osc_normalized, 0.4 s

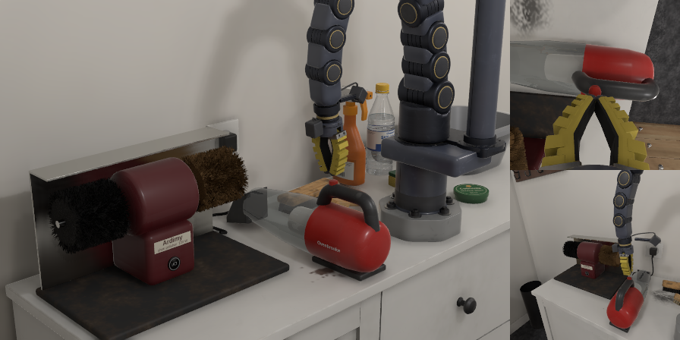R 247 -12 185, -14 0 -99, -1 100 0, 0. Camera 1267 930 647, -63 -71 -32, -74 67 -1

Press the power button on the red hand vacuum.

[-0.027, 0.001, -0.046, 0.000, 0.000, 0.000, 1.00]
